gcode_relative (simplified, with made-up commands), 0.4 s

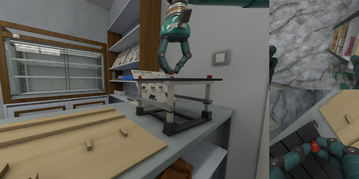R 298 -375 224, 2 1 -100, 73 69 3, 8, tips 0 -13 146, 12 11 147, -12 13 146. L 510 464 355, 26 0 -97, -1 -100 0, 126, tips 0 75 145, 12 -74 147, -12 -74 147. Base. Head -46 6. Camera 169 -66 187, 69 -71 -10, -72 -70 0

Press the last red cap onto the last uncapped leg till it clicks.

T1 G91 G1 X0.1 Y0.2 Z-9.7 A0.7 B0.0 C0.0 S0.0
